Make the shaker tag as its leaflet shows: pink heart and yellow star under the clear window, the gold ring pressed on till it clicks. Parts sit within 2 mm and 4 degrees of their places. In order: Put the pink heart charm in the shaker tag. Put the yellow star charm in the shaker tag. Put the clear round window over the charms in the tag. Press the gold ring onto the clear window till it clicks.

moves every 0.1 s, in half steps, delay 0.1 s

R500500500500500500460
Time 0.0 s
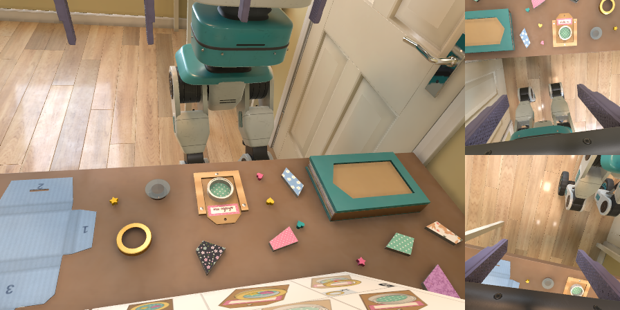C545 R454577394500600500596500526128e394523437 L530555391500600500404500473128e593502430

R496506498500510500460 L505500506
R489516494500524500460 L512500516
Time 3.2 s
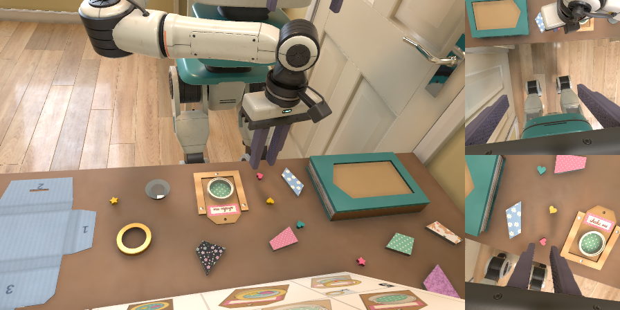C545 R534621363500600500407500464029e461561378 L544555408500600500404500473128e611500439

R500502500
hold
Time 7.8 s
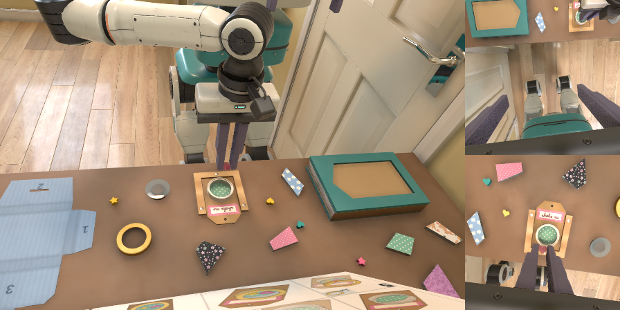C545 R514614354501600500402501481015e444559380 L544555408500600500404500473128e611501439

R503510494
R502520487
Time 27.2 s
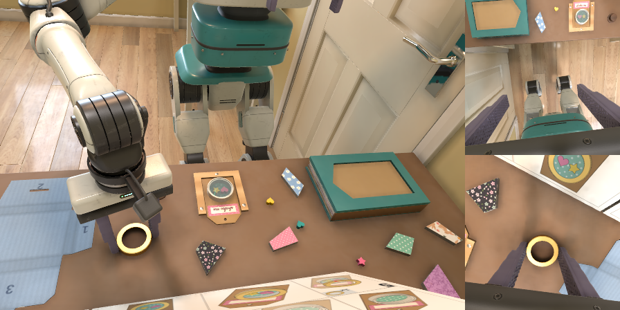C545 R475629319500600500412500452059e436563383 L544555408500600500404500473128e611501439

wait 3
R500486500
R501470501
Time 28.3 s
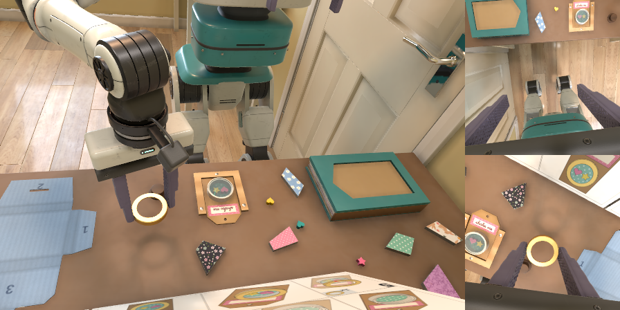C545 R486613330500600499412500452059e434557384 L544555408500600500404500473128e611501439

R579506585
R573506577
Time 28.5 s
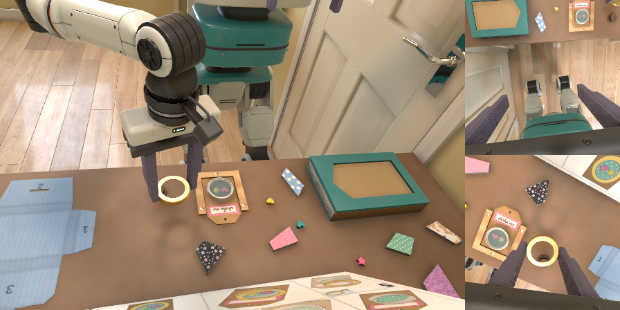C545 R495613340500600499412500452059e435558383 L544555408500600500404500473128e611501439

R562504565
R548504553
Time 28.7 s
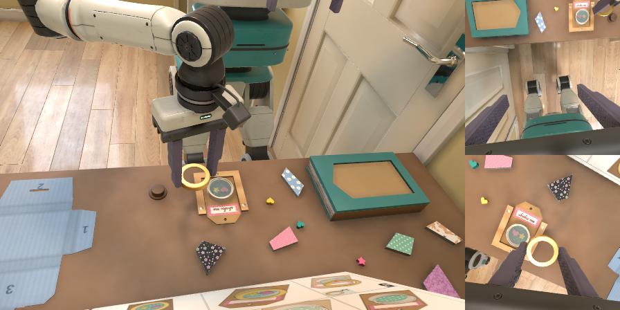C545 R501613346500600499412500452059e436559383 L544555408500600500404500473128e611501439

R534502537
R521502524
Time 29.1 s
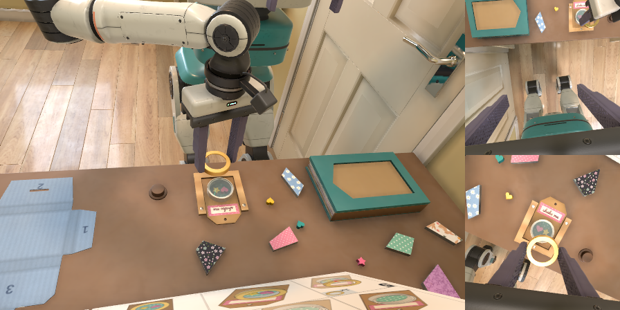C545 R509614355500600500412500452059e440560382 L544555408500600500404500473128e611501439

hold
R506502492
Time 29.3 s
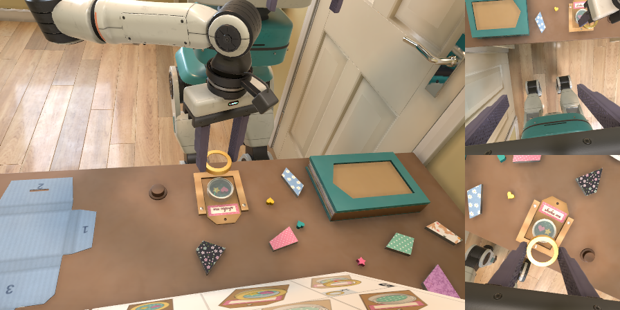C545 R509614355500600500412500452059e440560382 L544555408500600500404500473128e611501439

R509508483
R514514477
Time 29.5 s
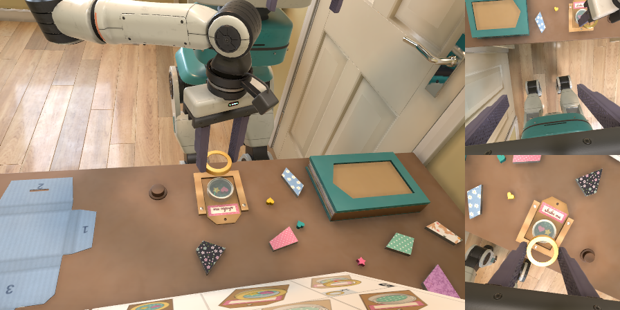C545 R509614354500600500412501452059e440560381 L544555408500600500404500473128e611501439

R514520474
R511526479
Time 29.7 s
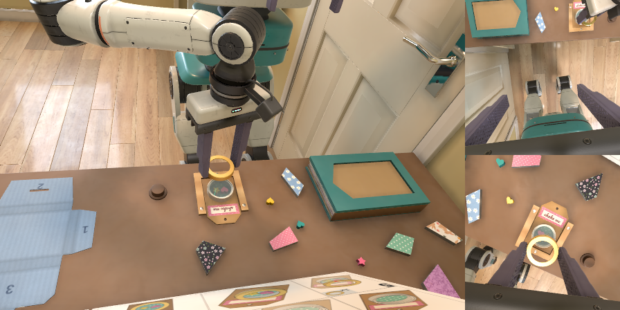C545 R511616351500600501412501452059e444561380 L544555408500600500404500473128e611501439

R506528489
R500528497
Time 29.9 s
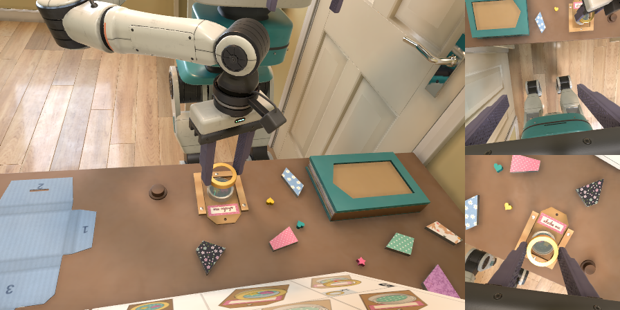C545 R512618349500600501412500452059e445561380 L544555408500600500404500473128e611501439

R500526500
R500520500
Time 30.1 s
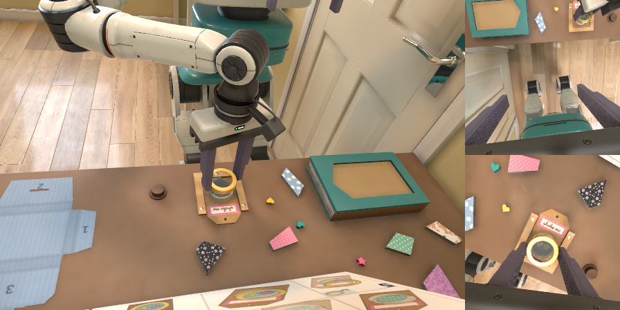C545 R512621349500600500412500452059e445563381 L544555408500600500404500473128e611501439

R500516500
R500514500
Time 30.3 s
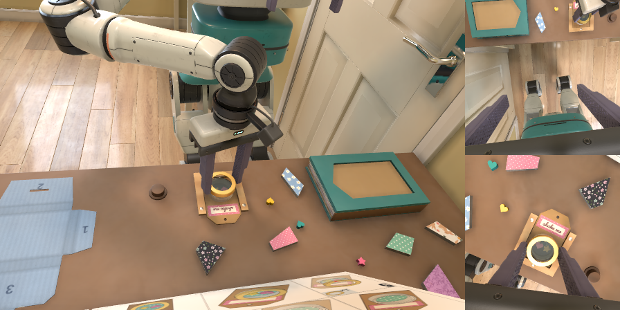C545 R512624349500600500412500452059e444564381 L544555408500600500404500473128e611501439

R500510500
hold
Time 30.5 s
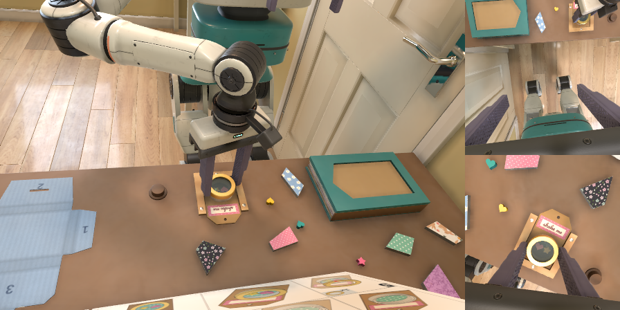C545 R512625349500600500412500452059e444565381 L544555408500600500404500473128e611501439

hold
hold
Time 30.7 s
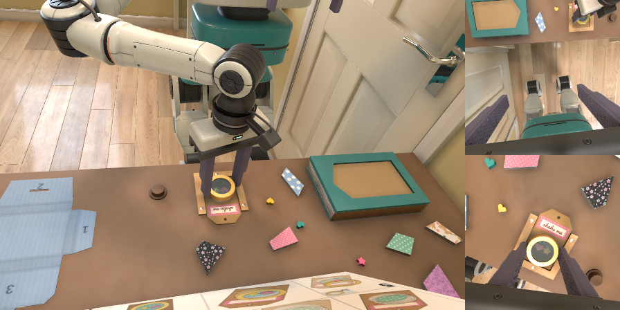C545 R512626349500600500412500452059e444565381 L544555408500600500404500473128e611501439

R500502500
R500506500
R500512500
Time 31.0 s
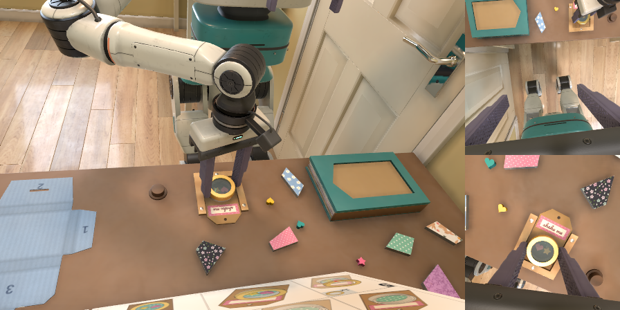C545 R512627349500600500412500452059e444565381 L544555408500600500404500473128e611501439

R500514500
R500520500
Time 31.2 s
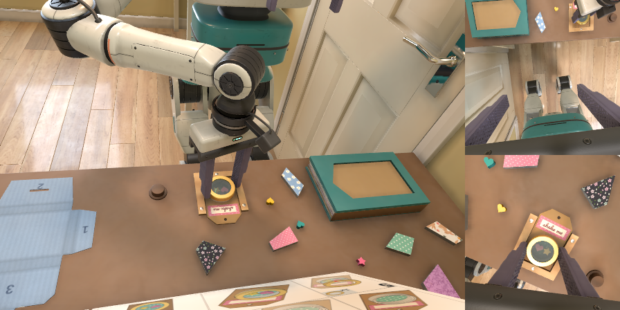C545 R512627349501600500412500452059e444565381 L544555408500600500404500473128e611500439

R500526500
hold
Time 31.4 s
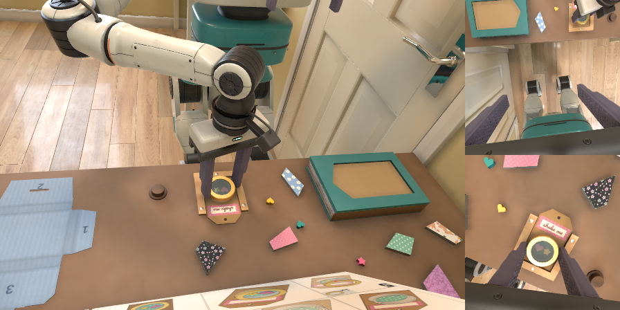C545 R512627349501600500412500452059e444565381 L544555408500600500404500473128e611500439

R500526500
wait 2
R500514500
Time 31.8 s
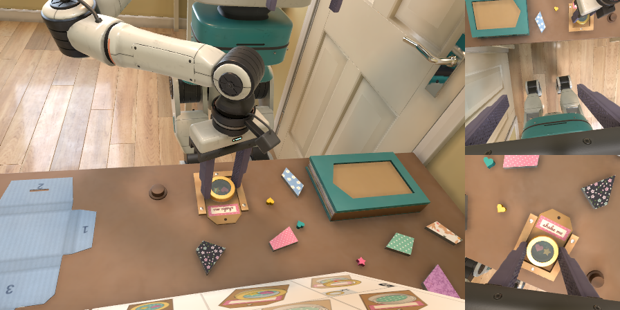C545 R512627349501600500412500452059e444565381 L544555408500600500404500473128e611501439

R499502501
R499498501
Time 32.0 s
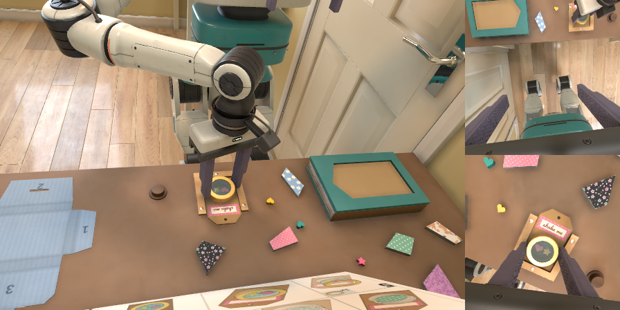C545 R512627349501600500412500452059e444565381 L544555408500600500404500473128e611501439

R500494500
hold
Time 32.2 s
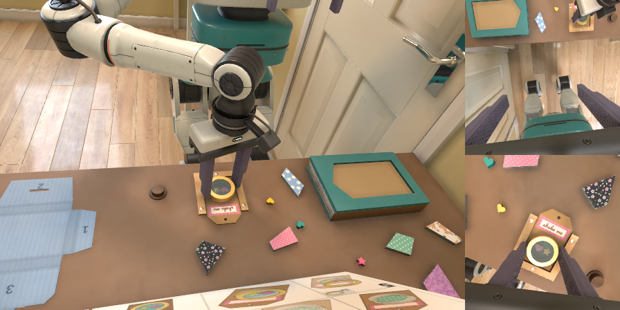C545 R512627349500600500412500452059e444565381 L544555408500600500404500473128e611501439

hold
hold
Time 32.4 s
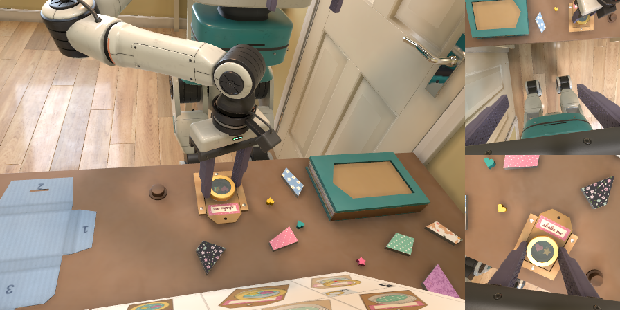C545 R512626349500600500412500452059e444565381 L544555408500600500404500473128e611501439

R500502500
R500504500
hold
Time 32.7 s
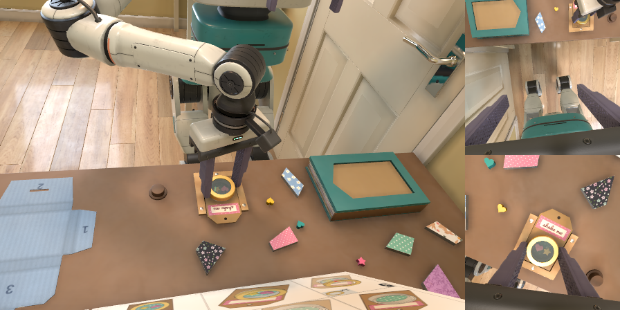C545 R512627349500600500412500452059e444565381 L544555408500600500404500473128e611501439

R500502500500500500514
hold
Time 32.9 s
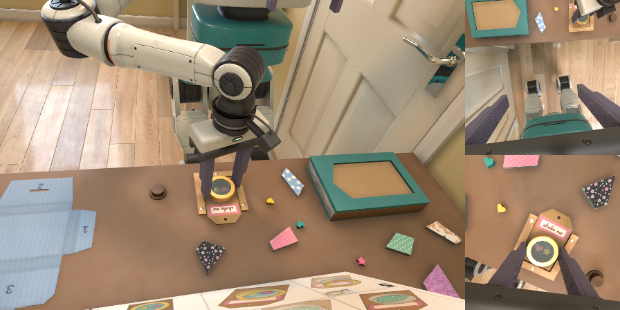C545 R512627349500600500412500452059e444565381 L544555408500600500404500473128e611501439

hold
hold
hold
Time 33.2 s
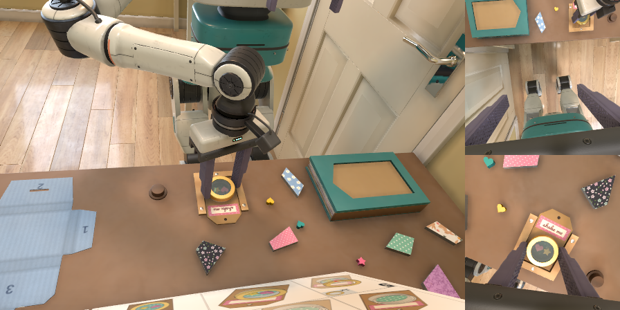C545 R512627349500600500412500452067e444565381 L544555408500600500404500473128e611501439

hold
hold
R500492500
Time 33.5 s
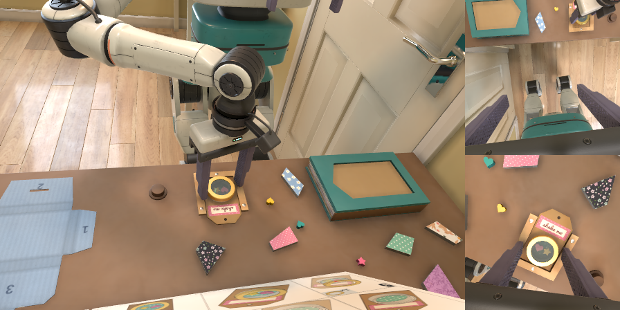C545 R512627349500600500412500452073e444565381 L544555408500600500404500473128e611501439

R500480500
R499462501
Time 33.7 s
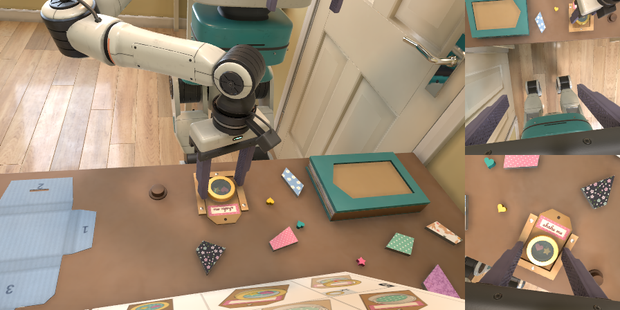C545 R512625349500600500412500452073e444564381 L544555408500600500404500473128e611501439

R498448504
R497438511
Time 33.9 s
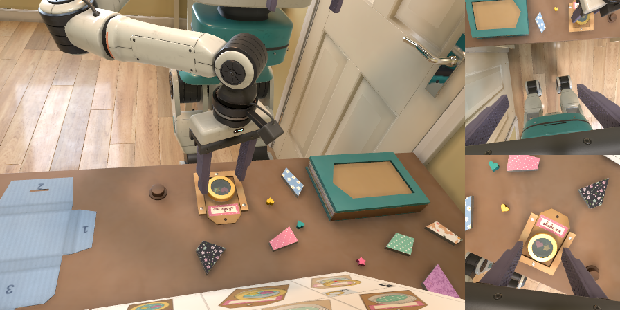C545 R512619349500600500412500452073e444562381 L544555408500600500404500473128e611501439

R495434521
R492444526e492470500
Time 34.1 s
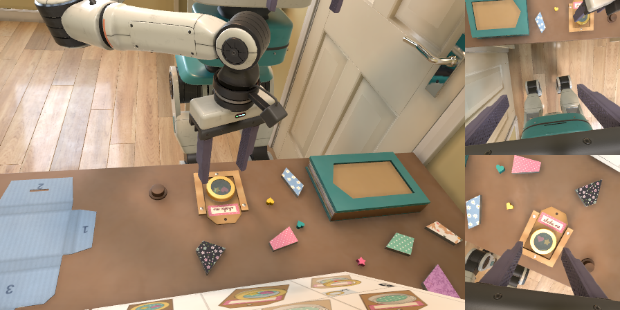C545 R512614351501600500412500452073e444560380 L544555408500600500404500473128e611501439

R492458526e486466502
R495472521e490468501
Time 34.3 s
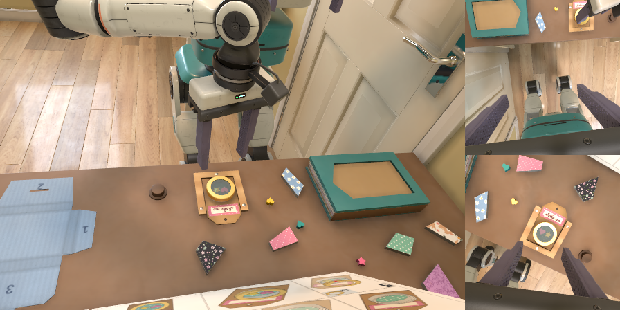C545 R511608354500600500412500452073e443557381 L544555408500600500404500473128e611501439

R497482511e497478500
R500492506e499490501
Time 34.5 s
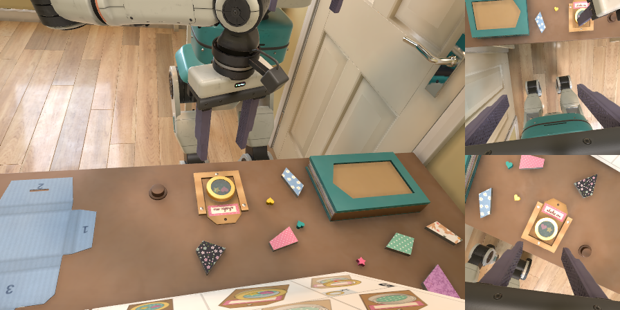C545 R510605356500600500412500452073e441553381 L544556408500600500404500473128e611501439

R500498503
hold
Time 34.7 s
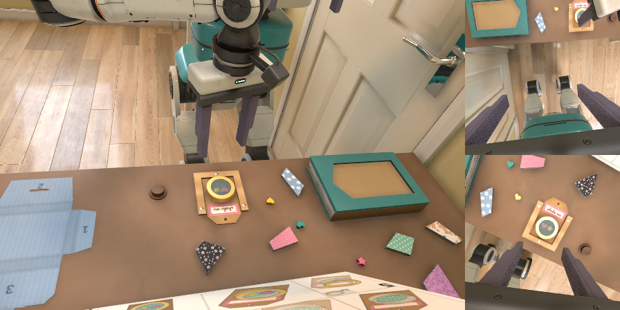C545 R510605356500600500412500452073e441552381 L544555408500600500404500473128e611500439

hold
hold
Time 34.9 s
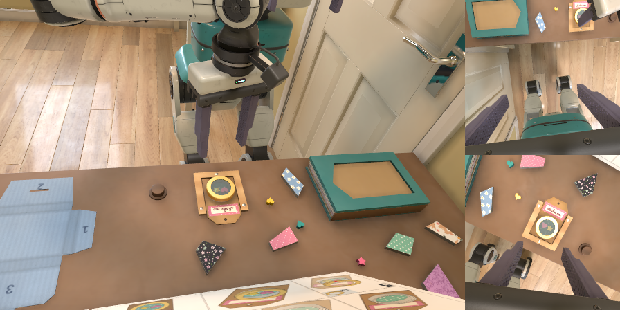C545 R510605356500600500412500452073e441552381 L544555408500600500404500473128e611500439

hold
hold
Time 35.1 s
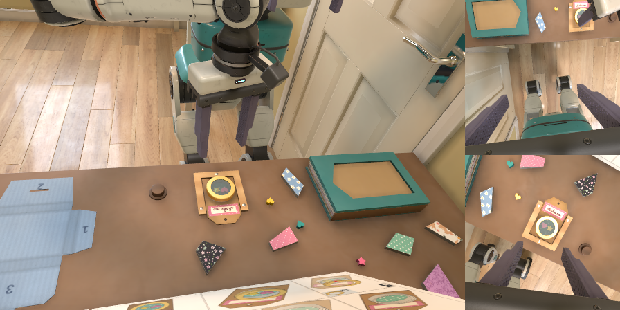C545 R510605356500600500412500452073e441552381 L544555408500600500404500473128e611500439

hold
hold
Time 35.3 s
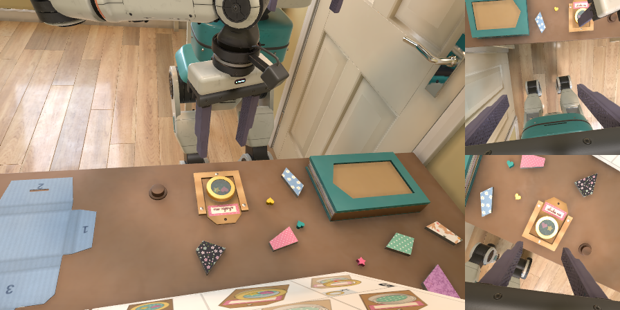C545 R510605356500600500412500452073e441552381 L544555408500600500404500473128e611500439

hold
hold
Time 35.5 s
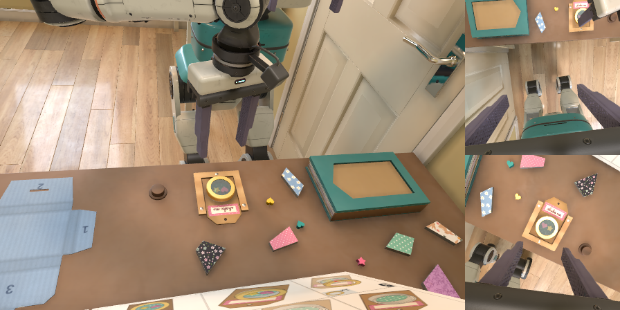C545 R510605356500600500412500452073e441552381 L544555408500600500404500473128e611500439

done
